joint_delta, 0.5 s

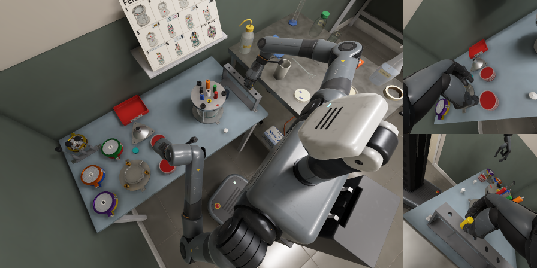R joints 12 92 -35 88 134 -69 -101, 412 -482 155, 1 0 -100, 8 100 0, 10, tips 17 35 123, 25 64 124, 6 59 124, -13 40 60. L joints 9 27 -34 133 2 -97 45, 475 131 244, 1 1 -100, -100 -3 -1, 37, tips 17 -20 124, 26 -73 125, 6 -73 125, -13 -40 66. Torso joints 782. Base. Camera 180 229 1043, 27 -30 -92, -77 -64 -2

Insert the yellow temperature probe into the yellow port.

R487592544544570473518490t501511497i499494498m500496499r500501497 L500500500500500500500501t500500500i500500500m500500500r500500500 B500500500
